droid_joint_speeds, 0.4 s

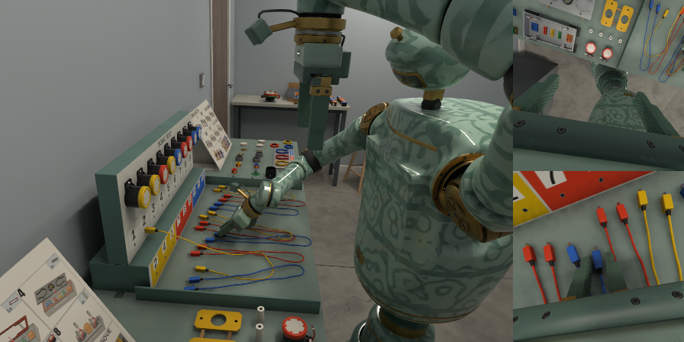R joints 44 43 -67 111 35 -92 106, 520 -231 25, 68 -16 -71, -22 -98 1, 21. L joints 159 43 -112 101 -91 133 -173, 349 220 491, 0 0 -100, 0 -100 0, 110. Torso joints 360. Base. Camera 431 711 620, -1 -93 -38, -100 0 4

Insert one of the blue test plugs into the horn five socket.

[0.00, -0.02, -0.01, -0.09, -0.04, 0.08, -0.04, 0.81, 0.00, 0.00, 0.00, 0.00, 0.00, 0.00, 0.00, 0.00, 0.000, 0.000, 0.000, 0.000]
